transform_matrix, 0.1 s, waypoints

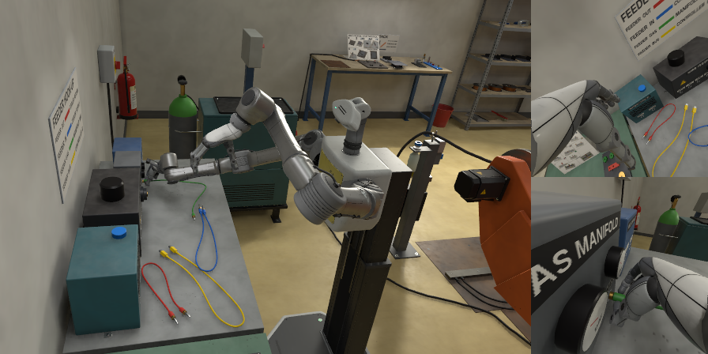R 800 -641 904, 49 -2 -87, -2 -100 1, 7, tips 17 34 121, 19 68 123, 7 48 68, -11 47 60. L 579 141 1406, 0 0 -100, -100 0 0, 104, tips 9 10 133, 25 -112 135, 6 -113 135, -11 -113 131. Base. Camera 764 1283 2019, -25 -84 -48, -97 24 9
right matrix: 0.874 -0.022 0.486 0.800 -0.016 -1.000 -0.017 -0.641 0.486 0.007 -0.874 0.904; gripper: 0.007; thumb: 0.017 0.034 0.121; index: 0.019 0.068 0.123; middle: 0.007 0.048 0.068; ring: -0.011 0.047 0.060
left matrix: 0.000 -1.000 -0.002 0.579 -1.000 0.000 0.002 0.141 -0.002 0.002 -1.000 1.406; gripper: 0.104; thumb: 0.009 0.010 0.133; index: 0.025 -0.112 0.135; middle: 0.006 -0.113 0.135; ring: -0.011 -0.113 0.131
base: 0.000 0.000 0.000

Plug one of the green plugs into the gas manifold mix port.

right matrix: 0.879 -0.026 0.476 0.799 -0.021 -1.000 -0.014 -0.641 0.476 0.002 -0.879 0.905; gripper: 0.009; thumb: 0.017 0.032 0.122; index: 0.018 0.070 0.123; middle: 0.007 0.048 0.072; ring: -0.011 0.045 0.064
left matrix: 0.000 -1.000 -0.001 0.579 -1.000 0.000 0.001 0.142 -0.001 0.001 -1.000 1.406
